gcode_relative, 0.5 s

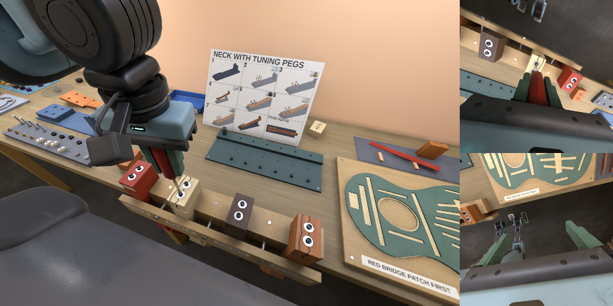R 291 -365 303, 0 0 -100, 0 -100 0, 110. L 319 189 212, -1 1 -100, -19 98 1, 26. Base. Head 20 48. Camera 188 27 447, 63 23 -74, 34 -94 0

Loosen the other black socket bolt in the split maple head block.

T2 G91 G1 X-1.3 Y1.1 Z1.2 A-0.1 B-0.7 C54.7 S0.0
